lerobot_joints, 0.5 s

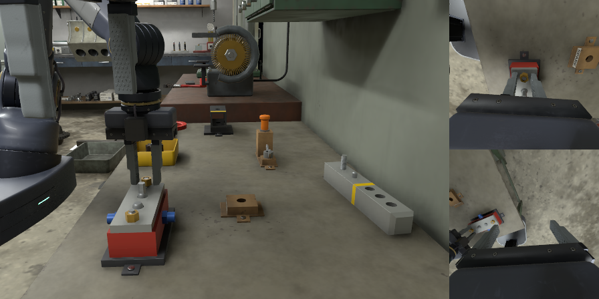R joints -14 29 -13 63 -14 90 3, 530 -252 273, 0 0 -100, 0 -100 0, 110. L joints -56 44 -40 101 10 52 118, 428 32 81, 0 0 -100, 98 20 0, 28. Torso joints 433. Camera 722 -527 313, -25 93 -28, 97 26 -1
{"right_j1.pos": -14.3, "right_j2.pos": 28.6, "right_j3.pos": -13.2, "right_j4.pos": 62.9, "right_j5.pos": -13.7, "right_j6.pos": 90.1, "right_j7.pos": 2.7, "right_grip.pos": 100, "left_j1.pos": -56.0, "left_j2.pos": 44.1, "left_j3.pos": -39.6, "left_j4.pos": 100.5, "left_j5.pos": 10.4, "left_j6.pos": 51.6, "left_j7.pos": 117.9, "left_grip.pos": 25, "t1.pos": 433.2}

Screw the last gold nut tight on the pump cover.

{"right_j1.pos": -14.3, "right_j2.pos": 28.6, "right_j3.pos": -13.2, "right_j4.pos": 62.9, "right_j5.pos": -13.7, "right_j6.pos": 90.1, "right_j7.pos": 2.7, "right_grip.pos": 100, "left_j1.pos": -57.8, "left_j2.pos": 45.5, "left_j3.pos": -42.8, "left_j4.pos": 100.5, "left_j5.pos": 13.6, "left_j6.pos": 52.0, "left_j7.pos": 128.4, "left_grip.pos": 0, "t1.pos": 433.1}
